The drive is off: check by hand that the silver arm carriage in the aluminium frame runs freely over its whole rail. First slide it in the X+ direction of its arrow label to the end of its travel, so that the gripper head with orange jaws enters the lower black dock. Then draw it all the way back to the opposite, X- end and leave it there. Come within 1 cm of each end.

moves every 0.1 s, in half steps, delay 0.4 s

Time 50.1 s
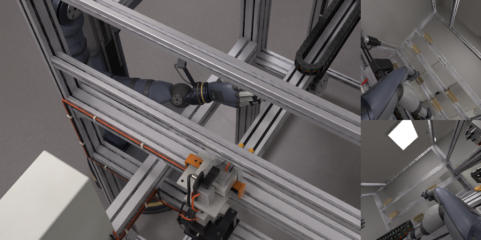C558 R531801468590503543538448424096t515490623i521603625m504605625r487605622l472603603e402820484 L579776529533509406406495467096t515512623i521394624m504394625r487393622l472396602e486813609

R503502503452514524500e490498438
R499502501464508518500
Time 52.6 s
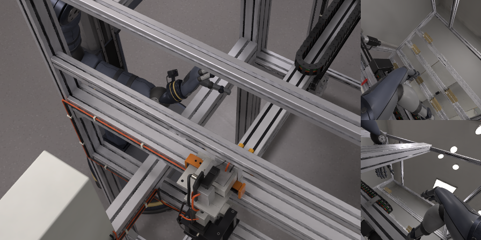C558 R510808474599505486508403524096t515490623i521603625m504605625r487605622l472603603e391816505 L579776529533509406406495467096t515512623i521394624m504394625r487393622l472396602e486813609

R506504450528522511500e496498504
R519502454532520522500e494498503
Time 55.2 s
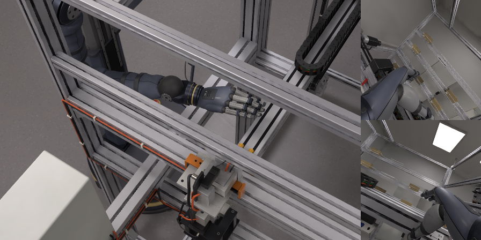C558 R525812449579558481551420468096t515490623i521603625m504605625r487605622l472603603e399820488 L579776529533509406406495467096t515512623i521394624m504394625r487393622l472396602e486813609

R529536478
R520524485
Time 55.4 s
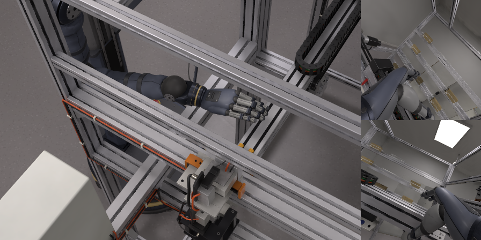C558 R527814447575564482555425464096t515490623i521603625m504605625r487605622l472603603e404820487 L579776529533509406406495467096t515512623i521394624m504394625r487393622l472396602e486813609

R514514491
hold
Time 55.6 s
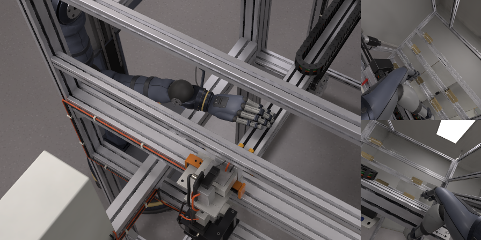C558 R532819444573566484557427463096t515490623i521603625m504605625r487605622l472603603e408820484 L580776529533509406406495467096t515512623i521394624m504394625r487393622l472396602e486813609

R503502500
hold
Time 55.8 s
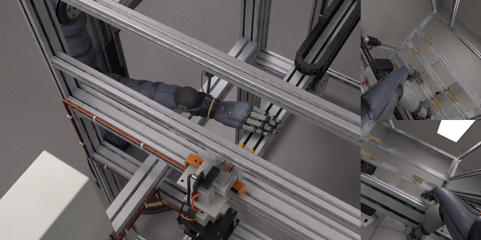C558 R535823442573566484557427463096t515490623i521603625m504605625r487605622l472603603e411820483 L580776529533509406406495467096t515512623i521394624m504394625r487393622l472396602e486813608

Rt500512501i500493500m500492500r500492500l500495502
Rt500515501i500490500m500488500r500488500l500493504
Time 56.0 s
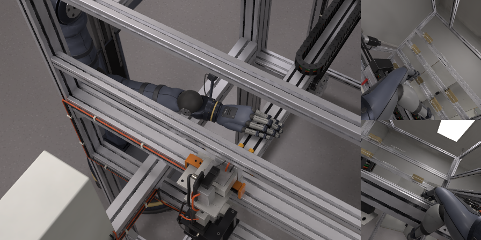C558 R537825441573566484557427463096t515490623i521603625m504605625r487605622l472603603e412820482 L579776529533509406406495467096t515512623i521394624m504394625r487393622l472396602e486813608

Rt500513500i500489499m500488500r500488500
Rt500498500i500498500m500488500r500488500l501493503
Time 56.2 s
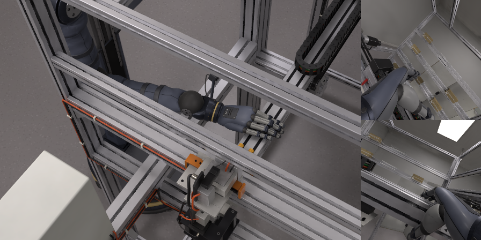C558 R537825441573566484557427463096t515490623i521603625m504605625r487605622l472603603e412820482 L579776529533509406406495467096t515512623i521394624m504394625r487393622l472396602e486813608

Ri500503500m500488500r500488500l501496502
Rt500513501i500494501m500501500r500497500l500503499
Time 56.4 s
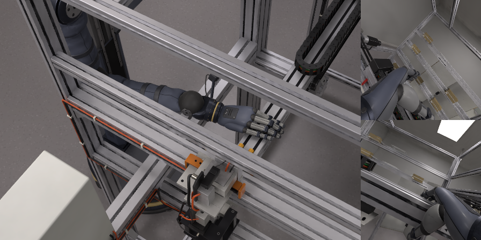C558 R537825441573566484557427463094t515493624i521600626m504602625r487602622l472601604e412820482 L579776529533509406406495467096t515512623i521394624m504394625r487393622l472396602e486813608

Rt501533499i500484501m500500499r500499500l500493502
Rt502546493i499476499m500495499r500498500l500497501
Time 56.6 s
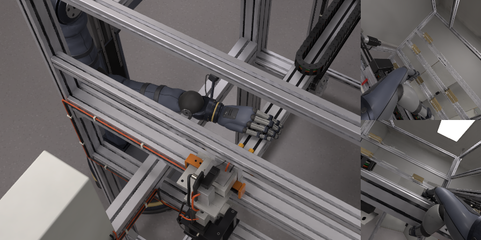C558 R537826441573566484557427463078t515500624i521594625m504593625r488593622l472597606e412820482 L579776529533509406406495467096t515512623i521394624m504394625r487393622l472396602e486813609

Rt503547492i499474499m500492499r500492500l500495502
Rl500493503
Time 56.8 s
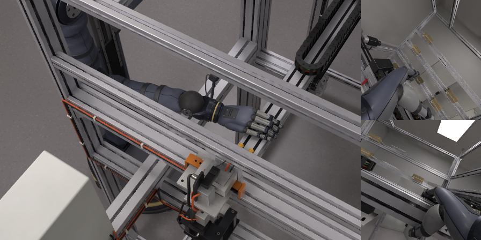C558 R537825441573566483557427463079t515497624i521595625m504585625r487586622l472595607e412820482 L580776529533509406406495467096t515512623i521394624m504394625r487393622l472396602e486813609

hold
Rt502545492r501495500l500495502
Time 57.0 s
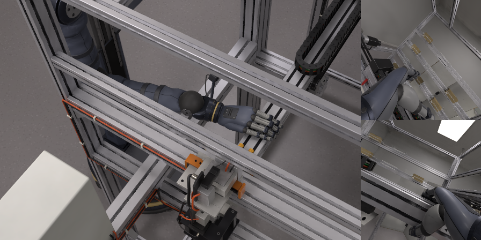C558 R537825441573566483557427463074t515501625i521593626m504587625r487587622l472596607e412820482 L579776529533509406406495467096t515512623i521394624m504394625r487393622l472396602e486813609

hold
hold
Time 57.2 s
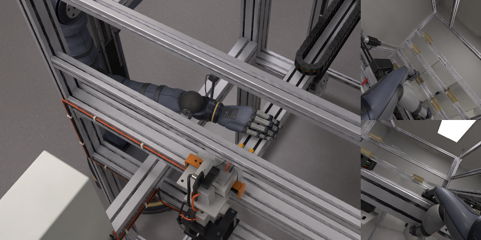C558 R537826441573566483557427464070t516503624i521592625m504585625r487586622l473596607e412820482 L579776529533509406406495467096t515512623i521394624m504394625r487393622l472396602e486813609

hold
R499494501
